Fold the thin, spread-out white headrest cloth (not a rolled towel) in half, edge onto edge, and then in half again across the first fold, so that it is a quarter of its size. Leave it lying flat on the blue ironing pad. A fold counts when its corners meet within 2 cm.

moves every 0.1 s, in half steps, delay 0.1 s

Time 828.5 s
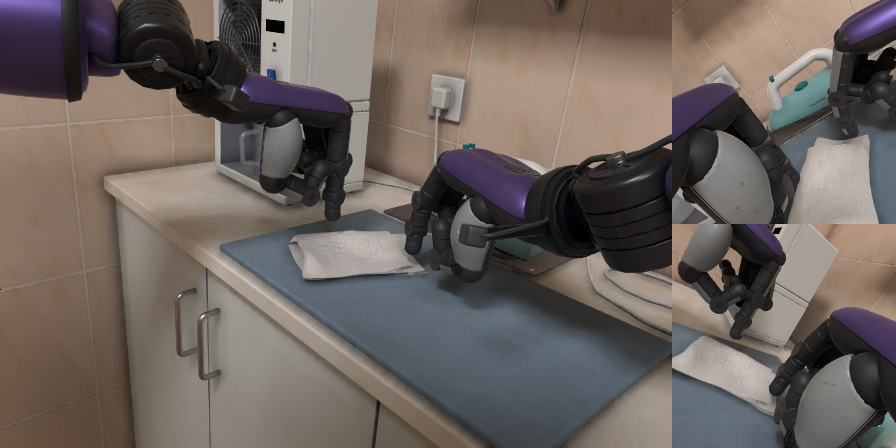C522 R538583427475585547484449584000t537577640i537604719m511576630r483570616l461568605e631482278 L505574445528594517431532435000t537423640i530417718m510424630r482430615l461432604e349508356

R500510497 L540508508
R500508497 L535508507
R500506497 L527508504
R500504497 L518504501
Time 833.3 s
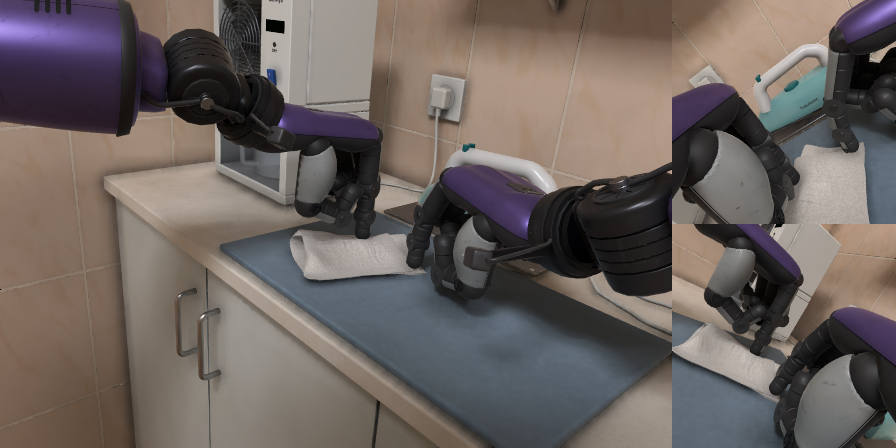C522 R540588426475585546484449584000t537577640i537605720m511576630r483570616l461568605e632486277 L516582448529594519432534435000t537423640i530416718m510424630r482430615l461432604e363514355

L499510496
Li499500500
hold
L499500496500498500500
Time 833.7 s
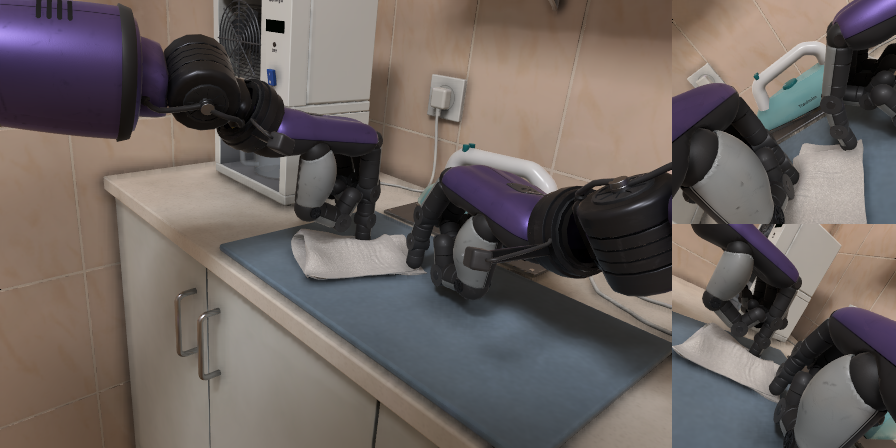C522 R540588426475585546484449584000t537577640i537605720m511576630r483570616l461568605e632486277 L516584448529594519432534435000t537423640i530415718m510424630r482430615l461432604e363515355

hold
L500500494500500500500i500501500
hold
L499500496i500501500
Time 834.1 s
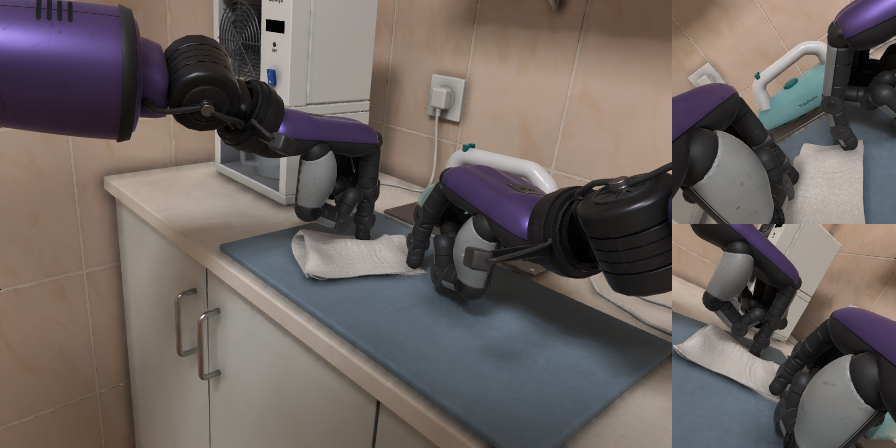C522 R540588426475585546484449584000t537577640i537605720m511576630r483570616l461568605e632486277 L516584448529594519432534435000t537423640i530415718m510424630r482430615l461432604e363515355

hold
Li500502499
hold
hold
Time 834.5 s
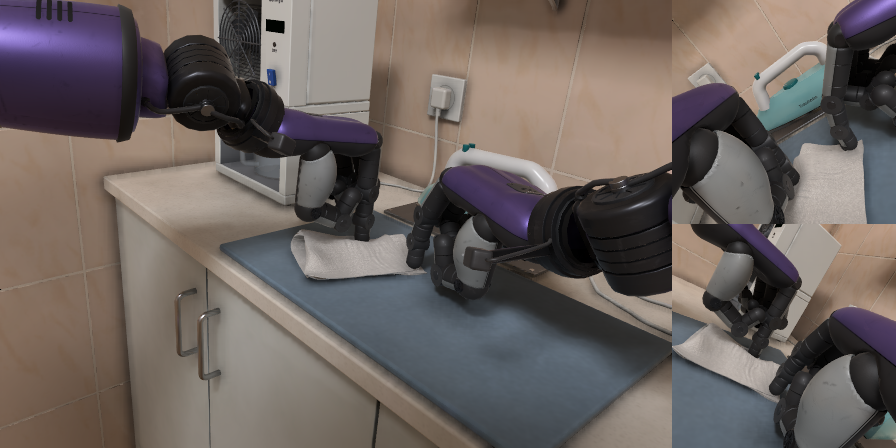C522 R540588426475585546484449584000t537577640i537605720m511576630r483570616l461568605e632486277 L516584448529594519432534435000t537423640i530418717m510424630r482430615l461432604e363515355

Li499497501
L499498496
hold
Li499497501
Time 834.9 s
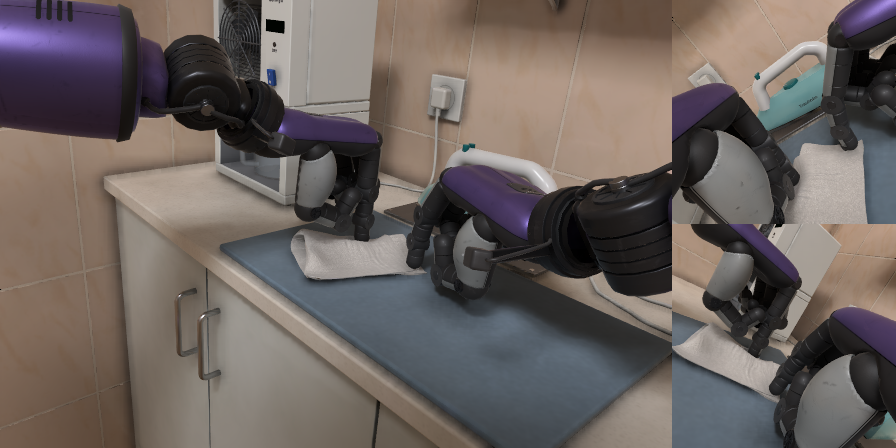C522 R540588426475585546484449584000t537577640i537605720m511576630r483570616l461568605e632486277 L516584448529594519432534435000t537423640i530417718m510424630r482430615l461432604e363515355

hold
hold
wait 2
L500492494
L500484494
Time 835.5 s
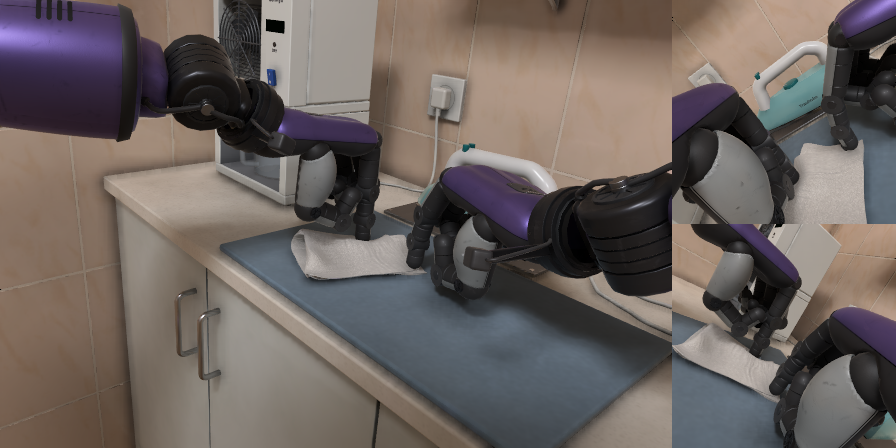C522 R540588426475585546484449584000t537577640i537605720m511576630r483570616l461568605e632486277 L516584448529594519432534435000t537423640i530415718m510424630r482430615l461432604e363515355

L500474494i500501500
L497470494
L493472493
L487476490
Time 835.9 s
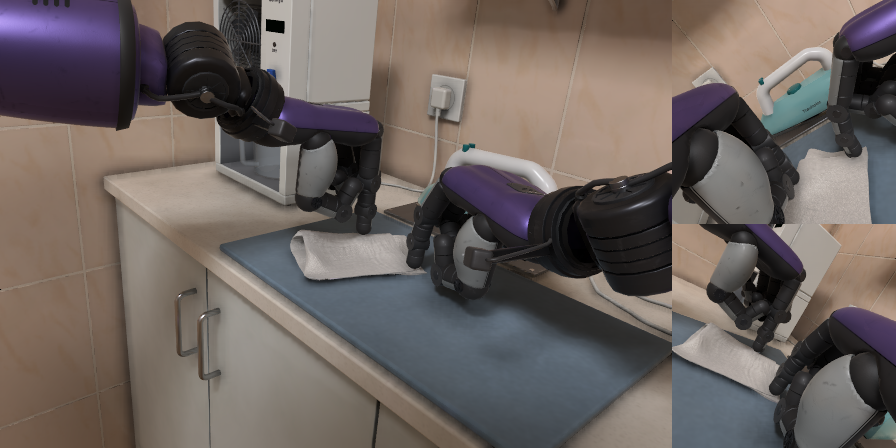C522 R540588426475585546484449584000t537577640i537605720m511576630r483570616l461568605e632486277 L516579448529594519432535435000t537423640i530416718m510424630r482430615l461432604e362512355

L484480490
L483482492
L484488490
L489492492
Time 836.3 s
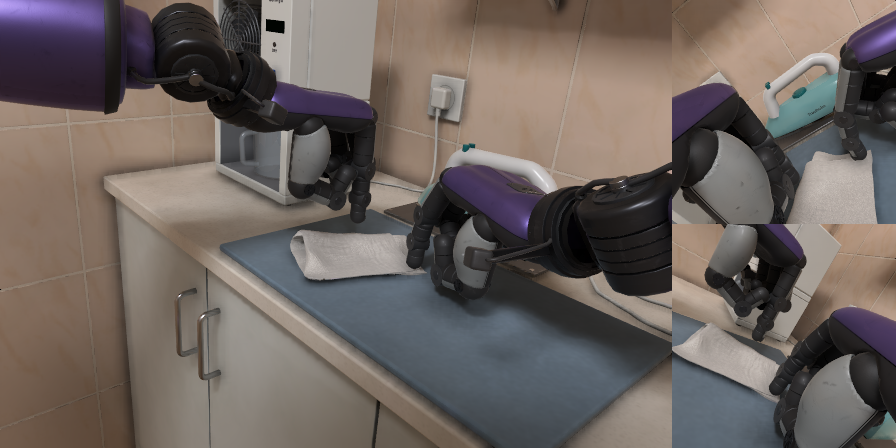C522 R540588426474585546484449584000t537577640i537605720m511576630r483570616l461568605e632486277 L513575447530594519433535435000t537423640i530416718m510424630r482430615l461432604e358509355

hold
L497498494
hold
L499498496
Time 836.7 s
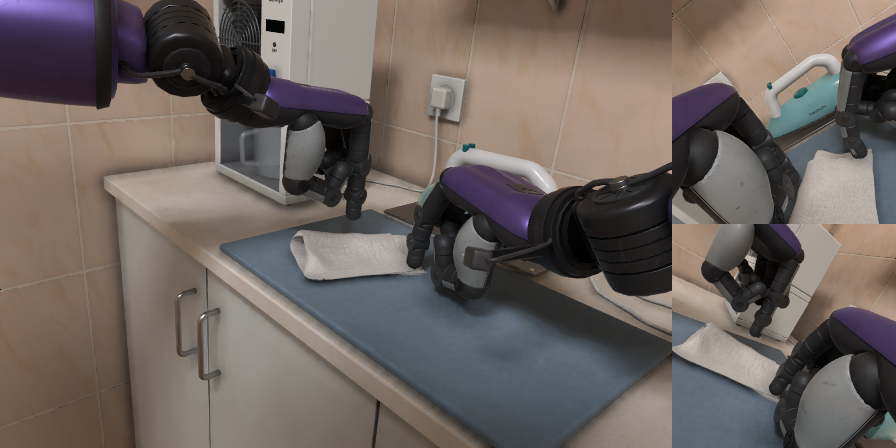C522 R540588426475585546484449584000t537577640i537605720m511576630r483570616l461568605e632486277 L511574447529594519432534435000t537423640i530416718m510424630r482430615l461432604e357509355

L499498496
R500494497 L489498492
R500490497 L474496489
R500484497 L462494485
R499480499 L459496479
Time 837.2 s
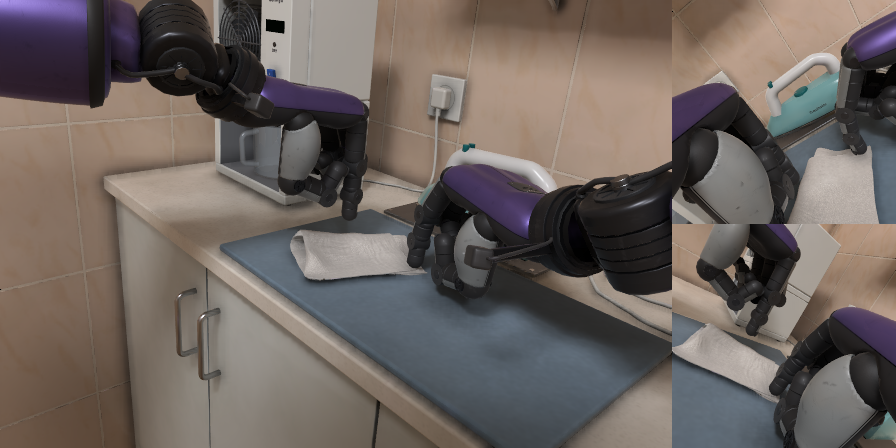C522 R540587426474585546484449585000t537577640i537604719m511576630r483570616l461568605e632486277 L509573446529594519432535435000t537423640i530416718m510424630r482430615l461432604e354508355

R501478501 L459500474497502500500
R504480504 L459502471
R509482506 L463504472
L480502481
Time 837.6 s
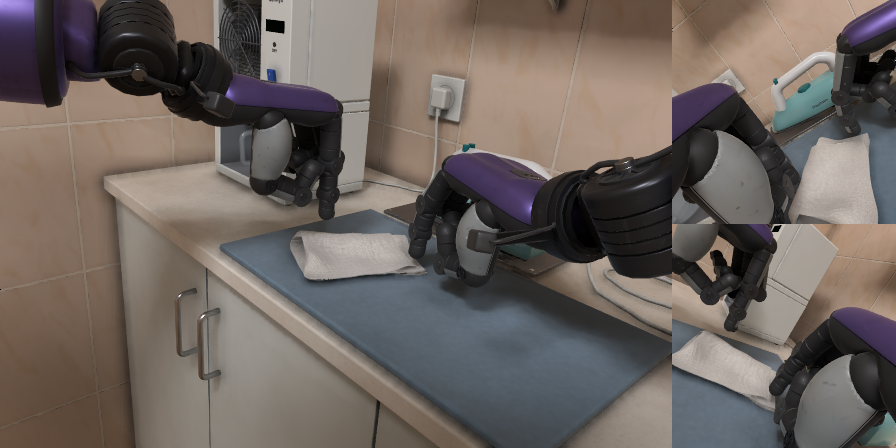C522 R540584427475585546484449585000t537577640i537604719m511576630r483570616l461568605e632483277 L500573442531593520433536435000t537423640i530416718m510424630r482430615l461432604e342509355

L496502490
R501498499
hold
hold
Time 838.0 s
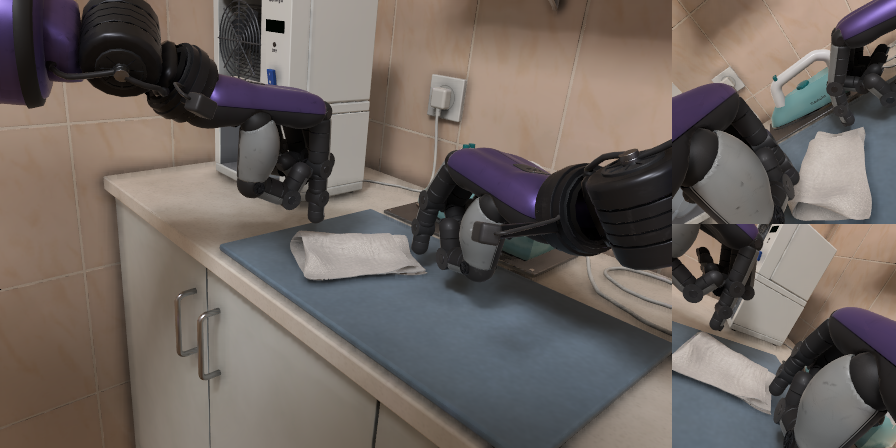C522 R541583427475585546484449585000t537577640i537604719m511576630r483570616l461568605e632482276 L497573440530594519432535435000t537423640i530416718m510424630r482430615l461432604e339509355

R503490503 L486498486
R507486507 L476500476
R504488504 L479500482
L491502492500500500500
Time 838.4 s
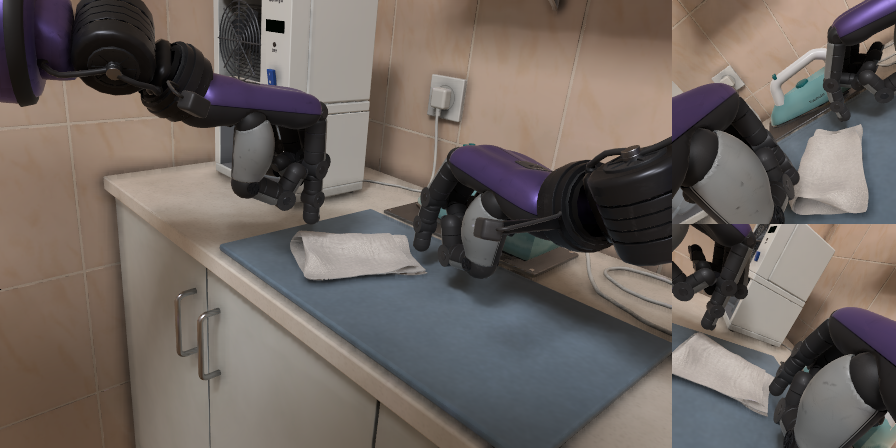C522 R542582428475585546484449585000t537577640i537604719m511576630r483570616l461568605e631482276 L495573438530594519432535435000t537423640i530416718m510424630r482430615l461432604e336509355

hold
hold
R500496497 L499496496
hold
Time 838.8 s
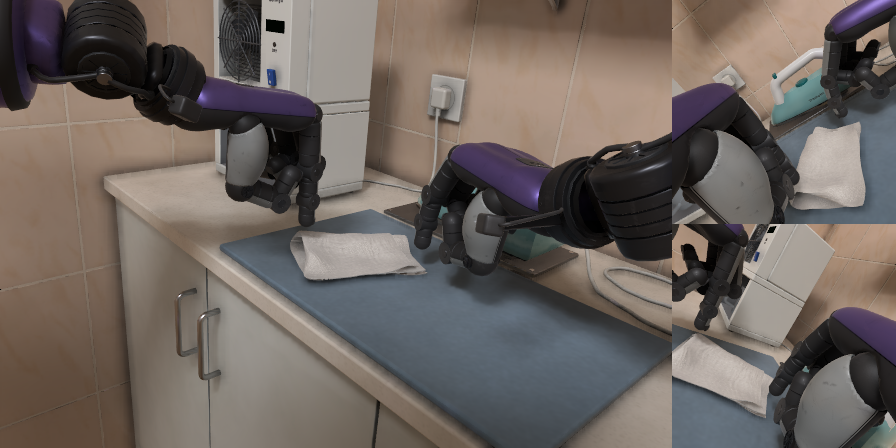C522 R542581429475585546484449585000t537577640i537604719m511576630r483570616l461568605e631481276 L494574437530594519432535435000t537423640i530416718m510424630r482430615l461432604e335509355

L497498494
R500496497 L497498494
hold
hold
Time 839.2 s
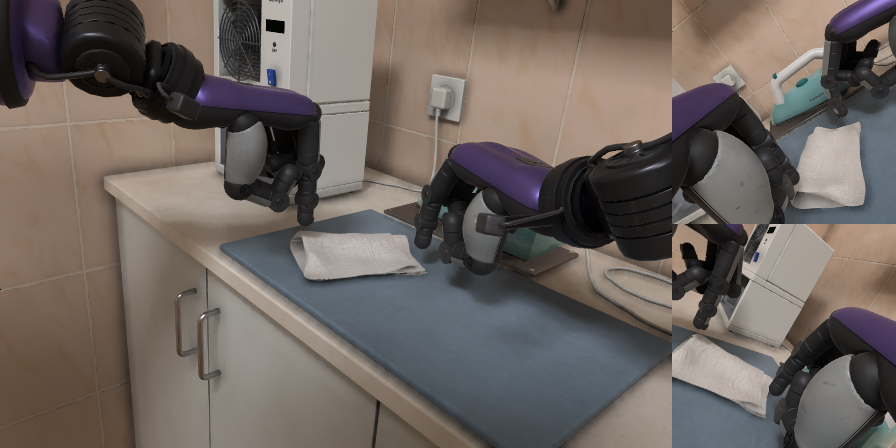C522 R542581429475585546484449585000t537577640i537604719m511576630r483570616l461568605e631481276 L494573437530594519432535435000t537423640i530416718m510424630r482430615l461432604e334509355

R501498499
hold
R499500496 L500502497
R494502492 L500502497
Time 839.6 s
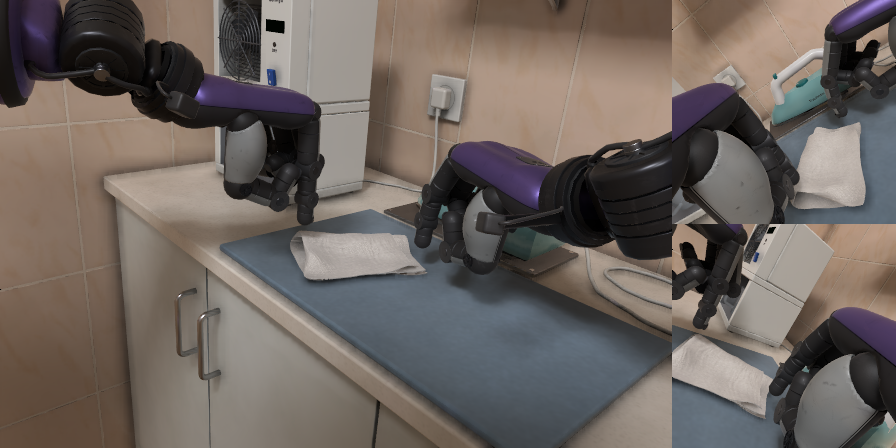C522 R542581429475585546484449585000t537577640i537604719m511576630r483570616l461568605e631481276 L494573437530594519432535435000t537423640i530416718m510424630r482430615l461432604e334509355

R491506492 L500506497
R491512492499500501500 L501508499500500503500
R491516492 L500510500
R494518494 L499508501
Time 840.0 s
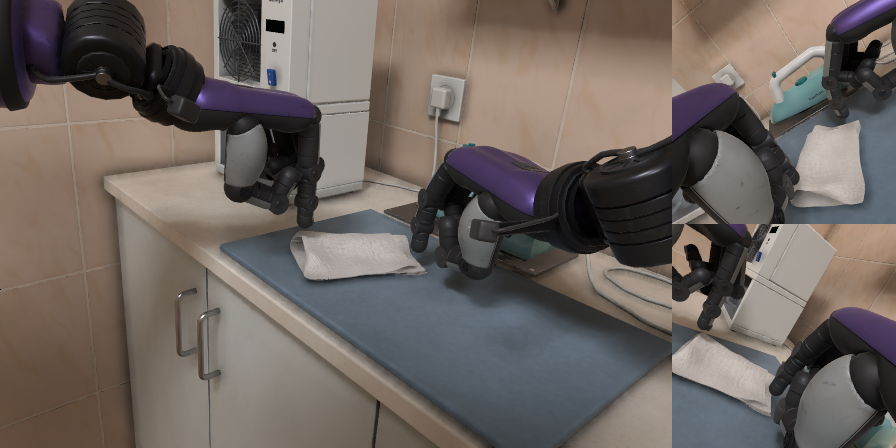C522 R540583427474585546484449585000t537577640i537604719m511576630r483570616l461568605e631482277 L494575437529594518432534435000t537423640i530416718m510424630r482430615l461432604e335509355

R499516496 L497508500
R501510499 L497506500
R503506497 L499502499
hold
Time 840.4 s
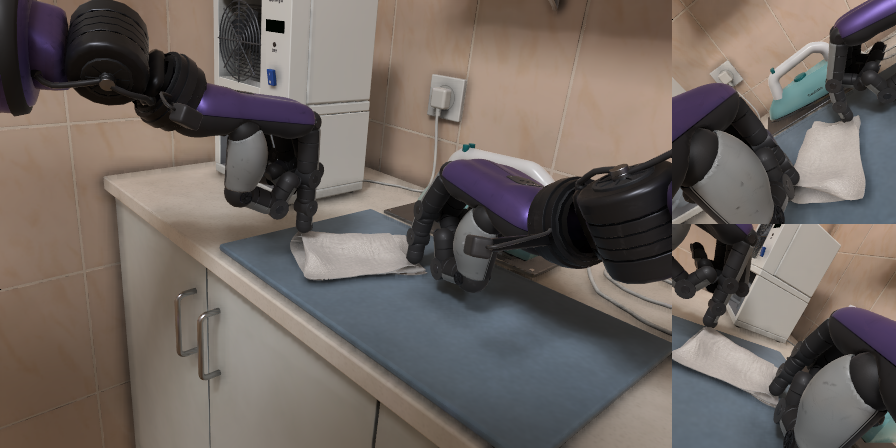C522 R540587427474585546484450585000t537577640i537604719m511576630r483570616l461568605e632485278 L493577438529594518432534435000t537423640i530416718m510424630r482430615l461432604e336510355

L499498496
hold
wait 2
R499498499
L501500496
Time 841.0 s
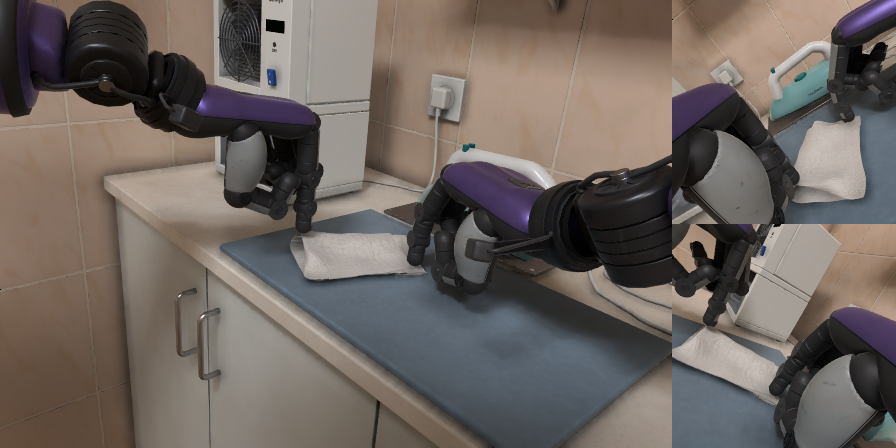C522 R540587427474585546484450585000t537577640i537604719m511576630r483570616l461568605e632486278 L493577438529594519432534435000t537423640i530416718m510424630r482430615l461432604e335510355

L503502497
R501498499
hold
hold
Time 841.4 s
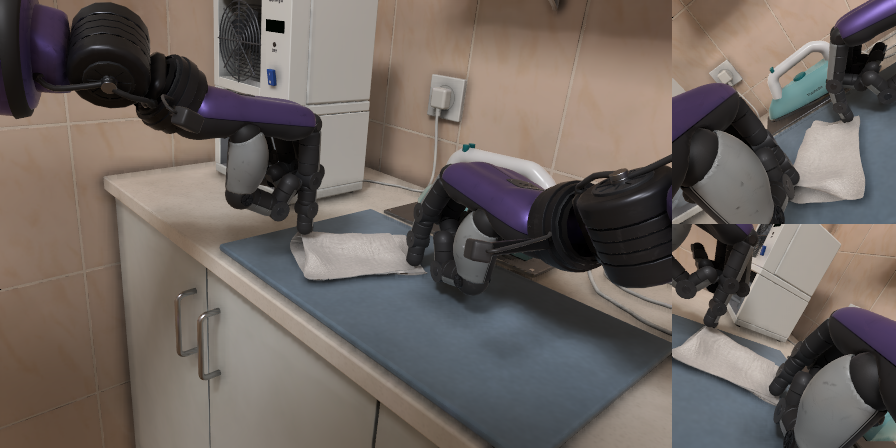C522 R540587427474585546484450585000t537577640i537604719m511576630r483570616l461568605e632486278 L494577439529594518432534435000t537423640i530416718m510424630r482430615l461432604e336510355

hold
R500498497
hold
hold
R500498497
R500500497
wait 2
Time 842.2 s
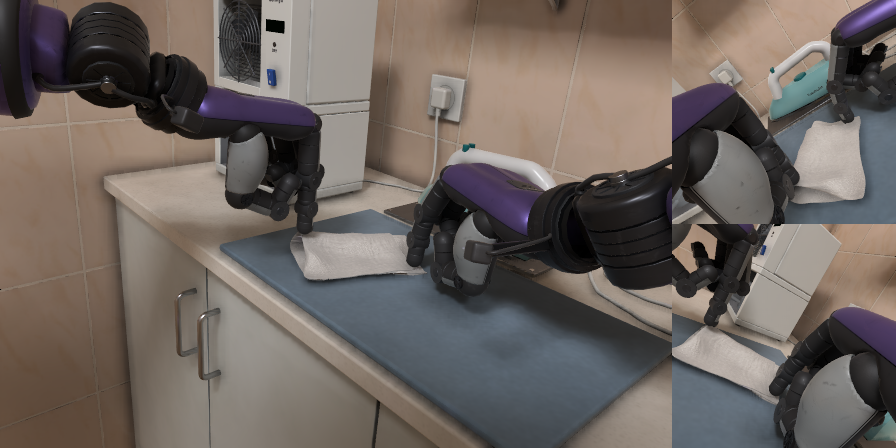C522 R540588427474585546484450585000t537577640i537604719m511576630r483570616l461568605e632486278 L494577439529594519432534435000t537423640i530416718m510424630r482430615l461432604e336510355

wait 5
R500500497
hold
hold
hold
hold
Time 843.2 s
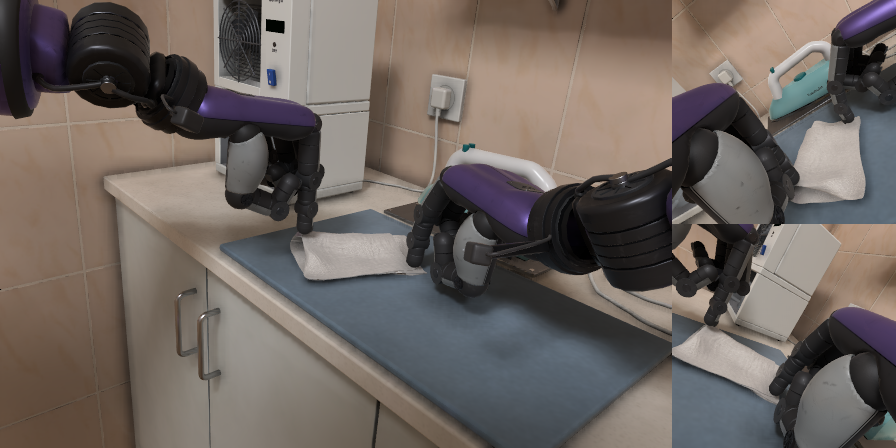C522 R540588427474585546484449585000t537577640i537604719m511576630r483570616l461568605e632487278 L493577439529594519432534435000t537423640i530416718m510424630r482430615l461432604e336510355

L497500497
L494504500501500499500
L493506504
L493510504499500499500
L496510504
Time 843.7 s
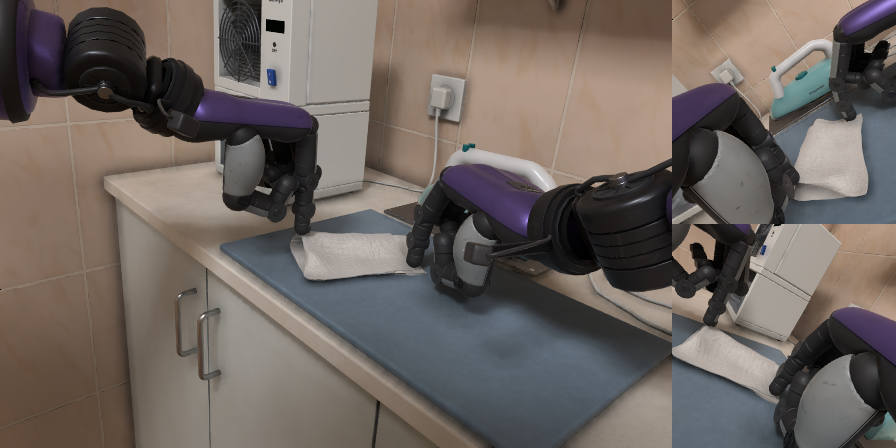C522 R540588427474585546484449585000t537577640i537604719m511576630r483570616l461568605e632487278 L492578440529594519432535435000t537423640i530416718m510424630r482430615l461432604e335511355

L497512503
L497510503
L496510501
L497510500
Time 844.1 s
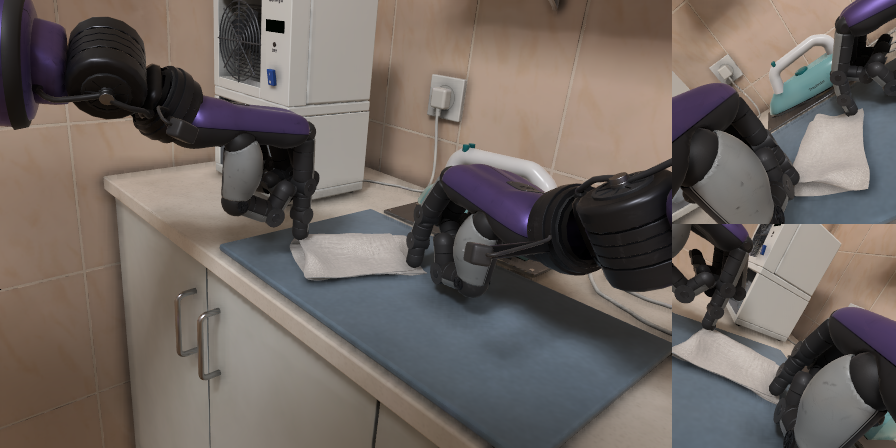C522 R540588427474585546484449585000t537577640i537604719m511576630r483570616l461568605e632487278 L492581441530594518432534435000t537423640i530416718m510424630r482430615l461432604e335513355

L497510500
L499508501
hold
L499502499i500501500
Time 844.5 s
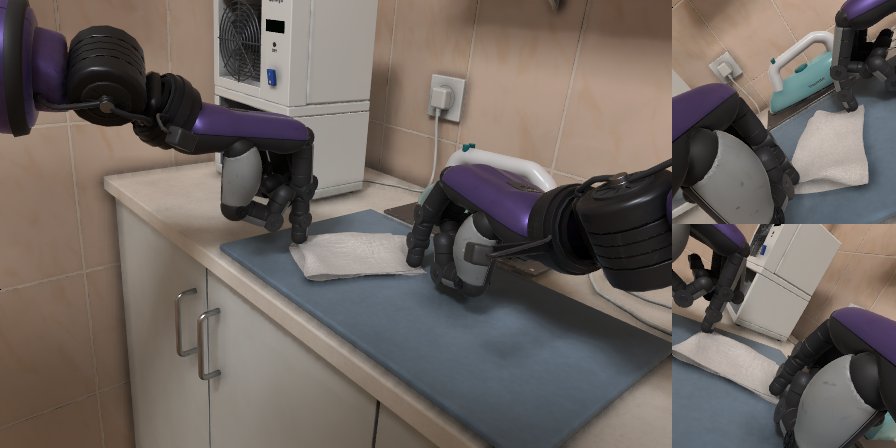C522 R540588427474585546484449585000t537577640i537604719m511576630r483570616l461568605e632487278 L491583442530594518432534435000t537423640i530416718m510424630r482430615l461432604e335514355

hold
hold
hold
Li500498501
Li499497501
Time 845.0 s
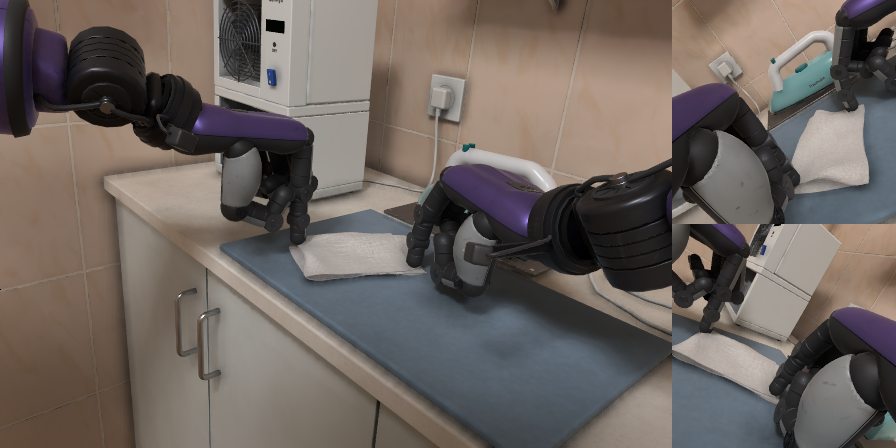C522 R540588427474585546484449585000t537577640i537604719m511576630r483570616l461568605e632487278 L491583442530594518432534435000t537423640i530419717m510424630r482430615l461432604e335514355

hold
L499502496i499498501
hold
hold
hold
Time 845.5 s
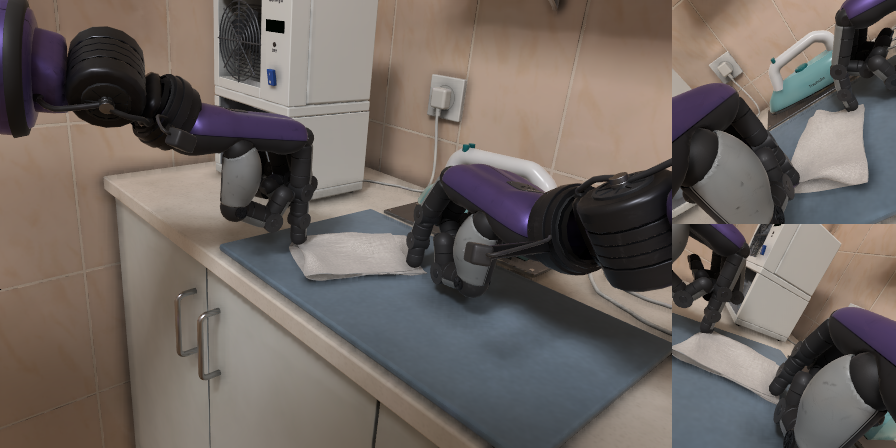C522 R540588427474585546484449585000t537577640i537605719m511576630r483570616l461568605e632487278 L491583442530594518432534435000t537423640i530417718m510424630r482430615l461432604e335514355

hold
Li500498501
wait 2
L500492497
L500486497i499499500
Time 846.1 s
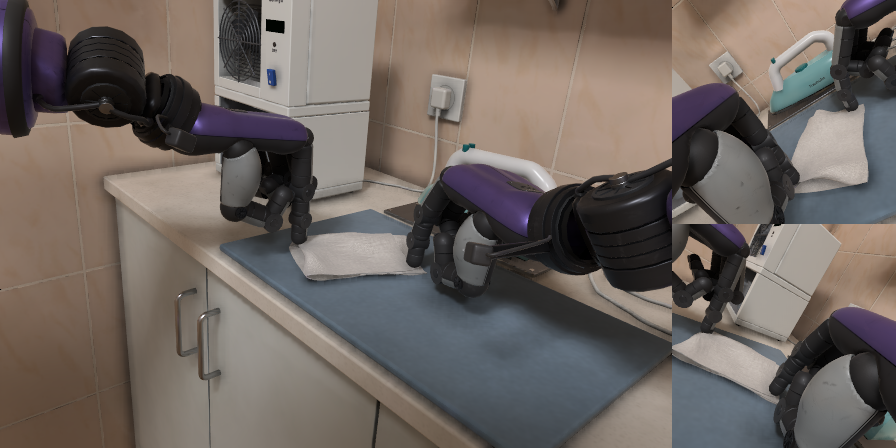C522 R540588427474585546484449585000t537577640i537605719m511576630r483570616l461568605e632487278 L491583442530594518432534435000t537423640i530415718m510424630r482430615l461432604e335514355

L499480499
L500474497i499500500
L499470499i499497501
L497472497i500499501
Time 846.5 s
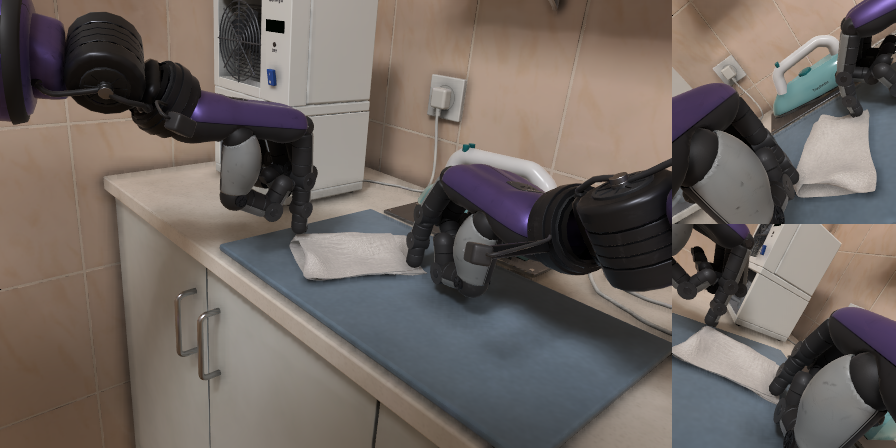C522 R540588427474585546484450585000t537577640i537604719m511576630r483570616l461568605e632487278 L491578443530594518432534435000t537423640i530414718m510424630r482430615l461432604e335512355

L494474500i500502499
L490476504
L486478509
L485482510
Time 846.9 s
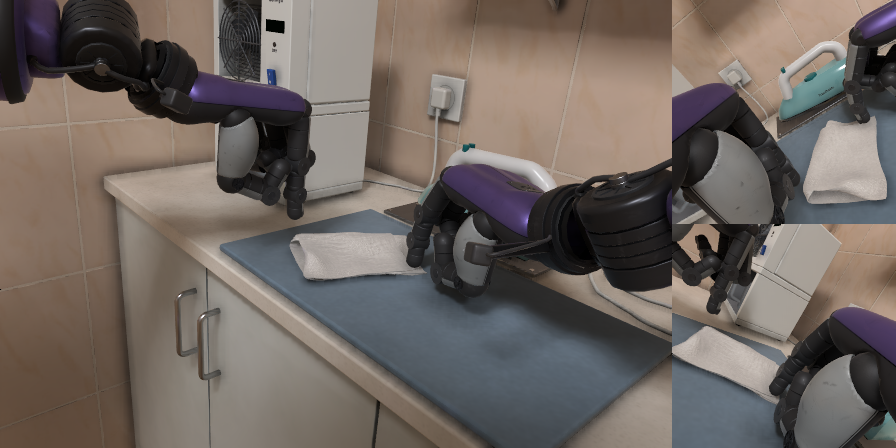C522 R540588427474585546484449585000t537577640i537604719m511576630r483570616l461568605e632487278 L490573444530594519432534435000t537423640i531419717m510424630r482430615l461432604e334508355

L485486510
L486488509
L489490506
L490492504
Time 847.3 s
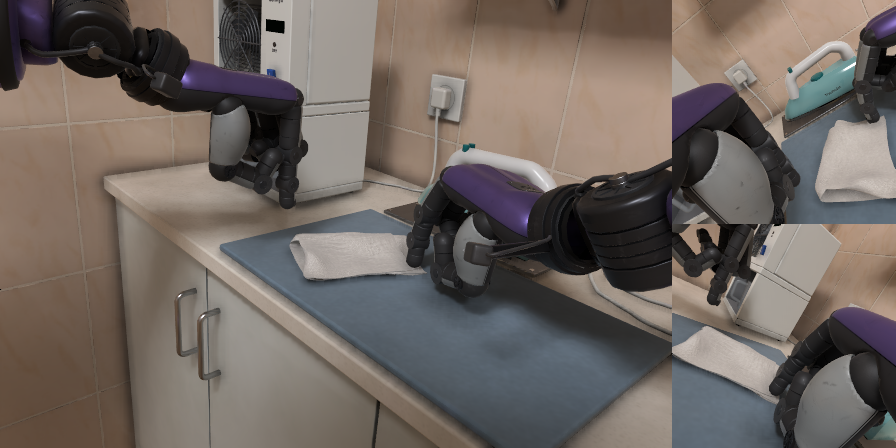C522 R540588427474585546484449585000t537577640i537604719m511576630r483570616l461568605e632487278 L487570447530594518432534435000t537423640i531419717m510424630r482430615l461432604e333507354

hold
hold
hold
R500492497
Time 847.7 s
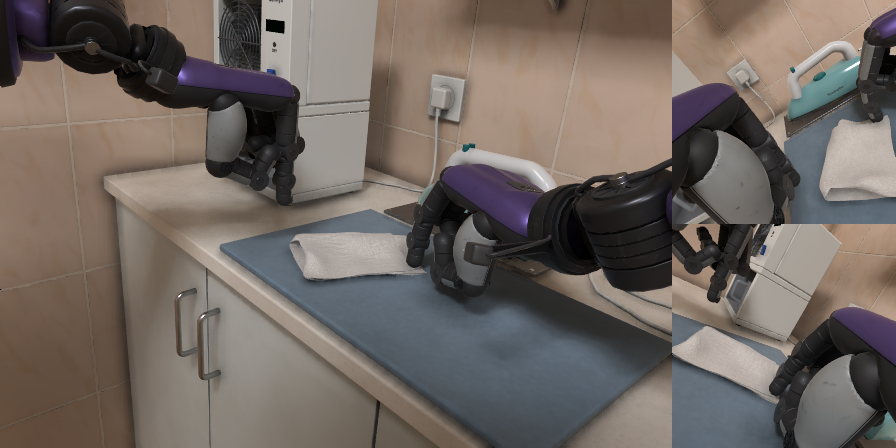C522 R540588427474585546484450585000t537577640i537604719m511576630r483570616l461568605e632487278 L486570448530594518432534435000t537423640i531419717m510424630r482430615l461432604e332506354

R500484497
R501476499
R501472501
R506474503
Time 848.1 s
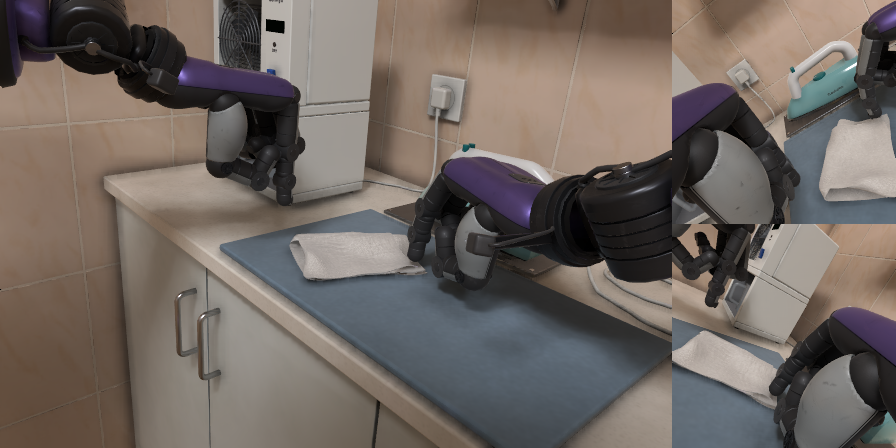C522 R540585427474585546485449585000t537577640i537604719m511576630r483570616l461568605e632485277 L486570448530594518432534435000t537423640i531419717m510424630r482430615l461432604e332506354

R510478504
R509486503
R503494500
hold
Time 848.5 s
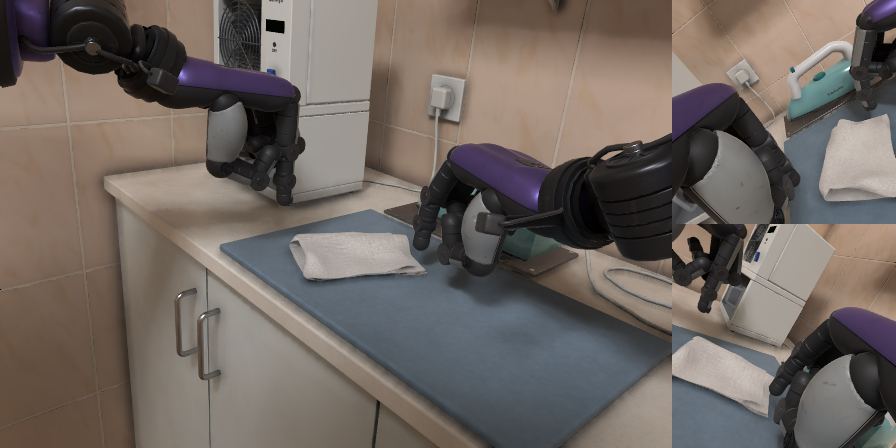C522 R541582428474585545484450585000t537577640i537604719m511576630r483570616l461568605e632482276 L486570448530594518432534435000t537423640i531419717m510424630r482430615l461432604e332506354

hold
R501492499
R504490501
hold
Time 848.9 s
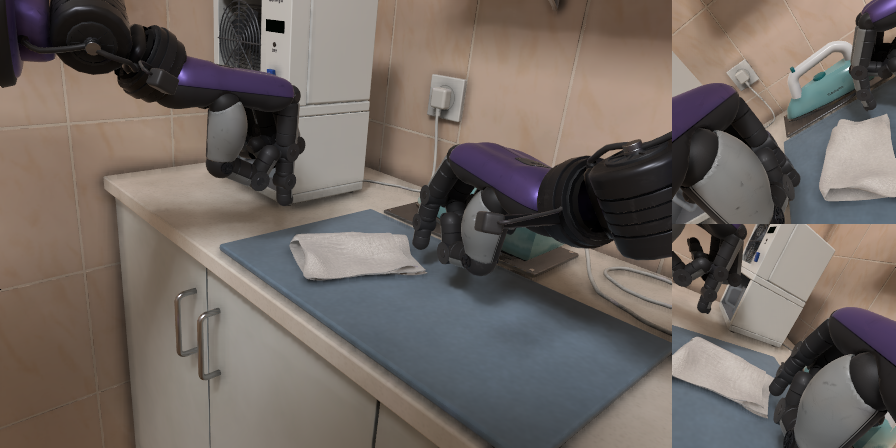C522 R541581428474585546484450585000t537577640i537604719m511576630r483570616l461568605e631482276 L486570448530594518432534435000t537423640i531419717m510424630r482430615l461432604e332506354

R501496499
hold
hold
R515496484503494497500
R534498471503486494500
